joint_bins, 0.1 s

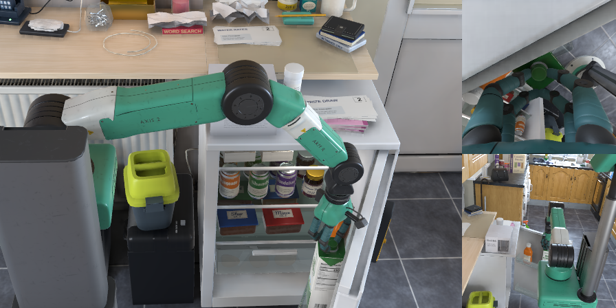R joints 89 71 65 0 44 140, 68 -614 740, 0 0 -100, -65 76 0, 20, tips 18 -18 146, 18 18 146, -18 5 141, -18 -5 141. Torso joints 803. Camera -883 -253 1838, 76 -9 -65, -7 -100 5

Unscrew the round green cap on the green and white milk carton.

129 128 129 128 128 120 11 128 128 128 128 128 127 128 127 128 128 128 128 128
